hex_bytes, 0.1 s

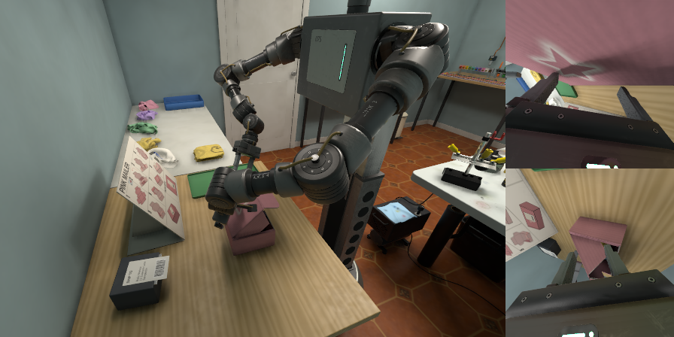R -49 517 807, -25 77 -58, 79 51 34, 53. L -94 567 629, -7 76 64, -35 58 -73, 110. Base. Camera 667, 0 53 85, 100 0 0

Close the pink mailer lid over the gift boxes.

79485E76B72771B8B9A22800800800800800800013800800800
